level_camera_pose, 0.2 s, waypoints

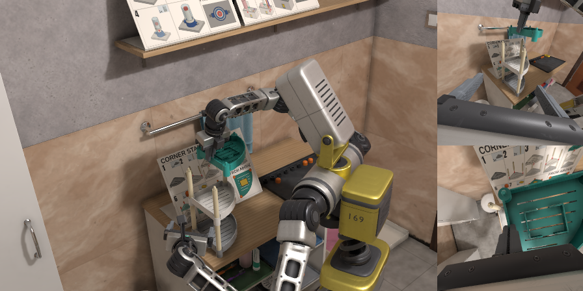R -77 805 1426, -18 95 26, 81 0 59, 2. L -132 878 1123, 5 24 97, 98 17 -10, 110. Base. Camera 1171, -3 47 88, 100 6 0
R481701606482595526581500559002 L467719531505524597598517490110 B500500500

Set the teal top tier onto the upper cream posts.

R480701606482595526580500559000
